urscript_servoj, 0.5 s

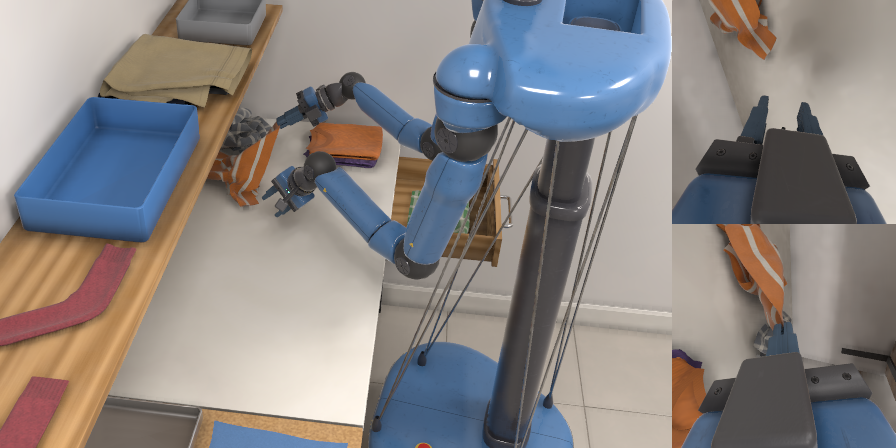R joints 30 14 90 51 -66 -148, 642 -354 901, 81 35 -47, 43 19 88, 2. L joints -31 7 103 -7 -70 -81, 553 -38 859, 60 -23 -76, -71 28 -65, 43. Torso joints 646. Base. Camera -32 1510 2083, 21 -76 -62, -96 -28 2
servoj([0.5162, 0.2364, 1.5736, 0.8835, -1.1519, -2.5885]) # right
rq_move(250) # right
servoj([-0.5361, 0.1282, 1.7938, -0.1140, -1.2278, -1.4067]) # left
rq_move(138) # left
set_torso([0.646])
set_base([0.000, 0.000, 0.0000])

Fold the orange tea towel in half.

servoj([0.5160, 0.2365, 1.5739, 0.8827, -1.1522, -2.5867]) # right
rq_move(255) # right
servoj([-0.5814, 0.2951, 1.5472, -0.1297, -1.1667, -1.3809]) # left
rq_move(192) # left
